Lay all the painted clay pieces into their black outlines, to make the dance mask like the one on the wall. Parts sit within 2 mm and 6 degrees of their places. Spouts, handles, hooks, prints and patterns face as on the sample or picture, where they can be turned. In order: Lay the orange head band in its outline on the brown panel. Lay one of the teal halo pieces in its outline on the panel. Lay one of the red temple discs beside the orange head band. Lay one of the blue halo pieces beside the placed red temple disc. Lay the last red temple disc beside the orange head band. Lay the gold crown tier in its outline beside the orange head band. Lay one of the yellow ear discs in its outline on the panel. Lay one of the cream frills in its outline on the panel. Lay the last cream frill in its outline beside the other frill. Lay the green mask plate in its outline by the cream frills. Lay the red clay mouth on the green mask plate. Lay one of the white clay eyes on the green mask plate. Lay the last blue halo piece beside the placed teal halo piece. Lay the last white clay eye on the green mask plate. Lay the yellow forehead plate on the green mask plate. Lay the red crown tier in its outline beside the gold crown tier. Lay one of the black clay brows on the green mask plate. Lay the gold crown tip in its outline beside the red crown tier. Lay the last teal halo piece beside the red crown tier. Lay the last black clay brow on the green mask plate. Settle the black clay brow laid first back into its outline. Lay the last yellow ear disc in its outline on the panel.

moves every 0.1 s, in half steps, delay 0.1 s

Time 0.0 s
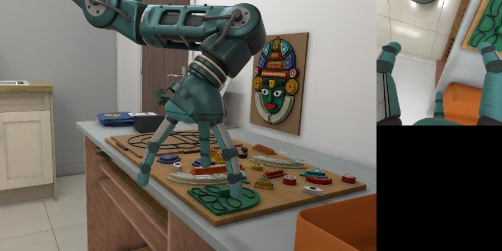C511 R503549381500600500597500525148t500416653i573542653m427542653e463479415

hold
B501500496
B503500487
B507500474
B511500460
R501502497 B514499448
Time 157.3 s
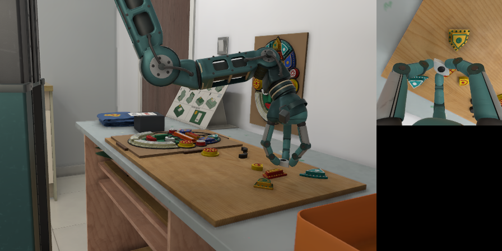C511 R558561452508600501447504585024t500480652i518510652m482510652e478508451

R442490567526564460500i494496497
R441486565534560459500m507497497
R442486567541558465500m507497497
R442490571548556475500
R439494576556556489500
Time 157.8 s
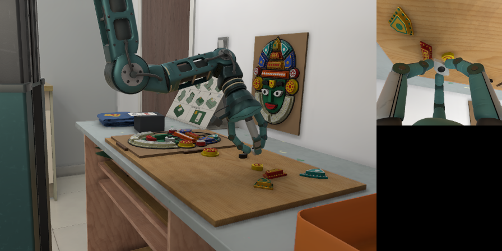C511 R543557470544589512500486599024t500480652i518510652m482510652e460512448

R437498580559556501500
R436498582560556513500
R434500585559554525500
R434500585557552532500
R434498585555550537500
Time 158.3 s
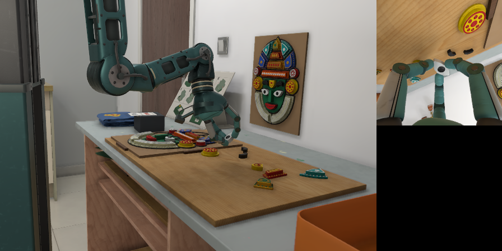C511 R526556492550581530548445568024t500480652i518510652m482510652e455513446

R434498585551550541500
R435500587548550545500
R436502589543552549500
R436502589536554554500
R437502586525556557500
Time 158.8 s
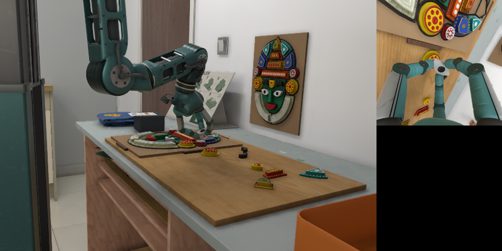C511 R508557514536583543588455512024t500480652i518510652m482510652e456512447

R441504585512558558500
R445508580496558556500
R451510578481556552500
R454512575470556546500
R453512573465560539500
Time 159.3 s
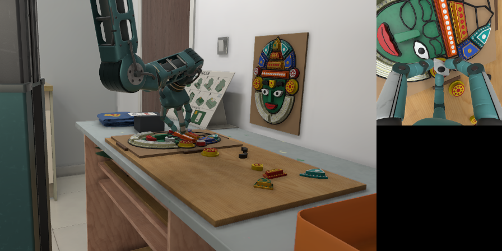C511 R493559534513596526593497463024t500480652i518510652m482510652e464510461

R449508572467564530500m507497497
R446504571473566518500m507497497
R450506561487560510500m507497497
R460508548497550503500m507498497
R474510531501534502500m507498497
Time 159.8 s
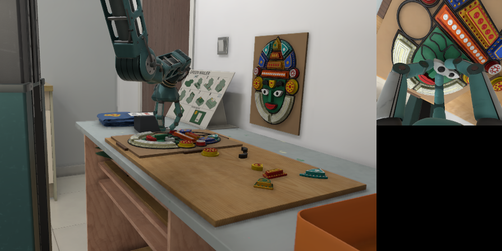C511 R479562550500600500559500420024t500480652i518510652m482510652e465506475

R486510519502518499500m507498497
R496508506502508499500m507498497
Rm507498497
R500500500t500503499m507498497
Rm507498497
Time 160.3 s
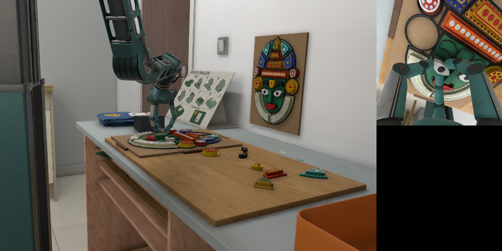C511 R477564554500600500548500413024t500480652i518510652m482510652e463506476

R500500500m507498497
R500506500502498499500m507498497
R500514500501496497500m507498497
R499516498m507498498
R499514498m507498498
R500510500m507498498
